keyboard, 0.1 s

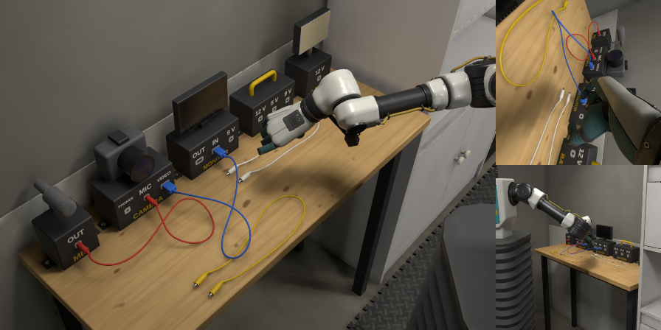R 73 910 1014, -24 85 47, -84 6 -54, 33, tips 16 12 114, 16 77 110, 6 43 74, -10 40 66, -21 39 59. Base. Camera 1018, 1 69 72, 100 -1 0

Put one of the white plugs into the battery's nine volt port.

> a2 f3 w1 k3 e3 x15 thumb 1 4 0 index 1 -4 0
